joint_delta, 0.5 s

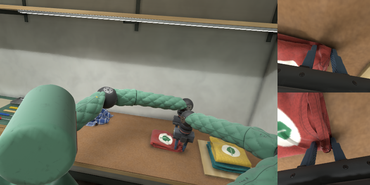R joints 108 36 -114 98 104 -69 37, 822 -124 18, 5 12 -99, 35 -93 -9, 35. L joints 101 5 -110 56 114 -88 -113, 949 -74 18, -15 4 -99, 34 -94 -9, 35. Torso joints 447. Base. Camera -99 -338 680, 82 46 -35, 51 -86 7

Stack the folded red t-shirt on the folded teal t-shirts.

R500494499503497499509490 L500510501514496505504490 B500500500
